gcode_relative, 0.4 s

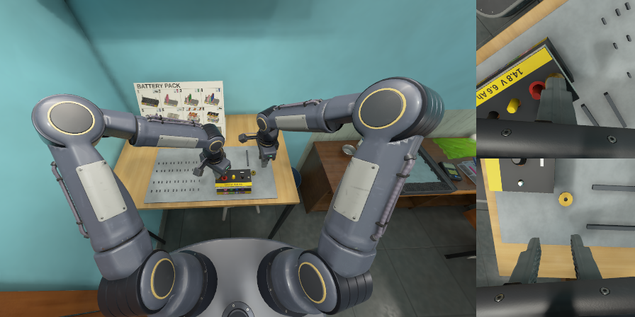R 468 -116 139, 0 0 -100, 99 14 0, 34. L 421 71 110, 0 0 -100, 61 80 0, 0. Base. Camera 46 -2 742, 59 -2 -81, -3 -100 0

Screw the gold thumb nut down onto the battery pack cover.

T2 G91 G1 X-0.3 Y0.1 Z6.6 A-0.1 B-0.2 C23.9 S0.3
